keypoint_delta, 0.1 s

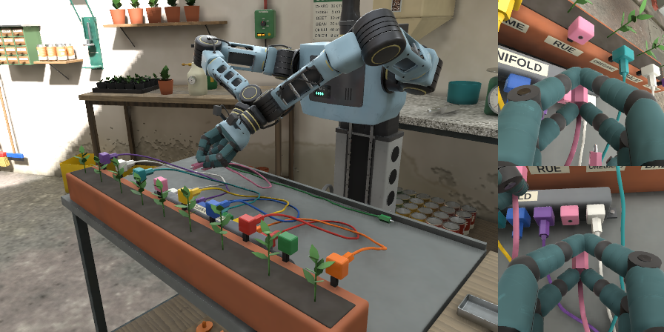R -120 355 1046, -57 65 -50, -67 -1 75, 0, tips 19 -2 129, 19 7 131, -19 7 131, -19 -9 131. L -125 320 945, -79 54 -28, -60 -59 54, 0, tips 19 4 130, 19 -4 132, -19 -10 131, -19 7 131. Base. Camera 478, -1 34 94, 100 3 0

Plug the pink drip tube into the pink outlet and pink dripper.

R487545476508500494507500493t500532472i500454452m500454452r500548451 L472517481495495510494496509t500466472i500549445m500547454r500454452 B500500500
